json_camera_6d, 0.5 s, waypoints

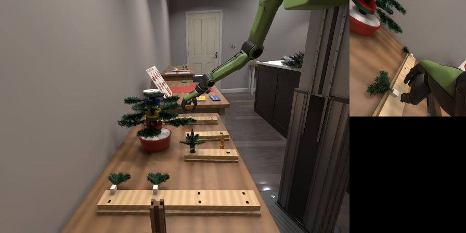R 91 -37 1210, 1 87 49, -100 -4 9, 27, tips 15 26 125, 24 67 126, 6 68 125, -10 40 66. Base. Camera 1170, -5 -94 -32
{"arm": {"position": [0.091, -0.037, 1.210], "rotation": [-0.098, 0.493, -0.865, -0.995, -0.038, 0.092], "gripper": 0.027, "thumb": [0.015, 0.026, 0.125], "index": [0.024, 0.067, 0.126], "middle": [0.006, 0.068, 0.125], "ring": [-0.010, 0.040, 0.066]}, "base": [0.000, 0.000, 0.000]}

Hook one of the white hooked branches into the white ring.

{"arm": {"position": [0.100, -0.028, 1.213], "rotation": [-0.101, 0.495, -0.863, -0.995, -0.039, 0.094], "gripper": 0.025, "thumb": [0.015, 0.026, 0.125], "index": [0.024, 0.067, 0.126], "middle": [0.006, 0.067, 0.126], "ring": [-0.010, 0.040, 0.065]}, "base": [0.000, 0.000, 0.000]}
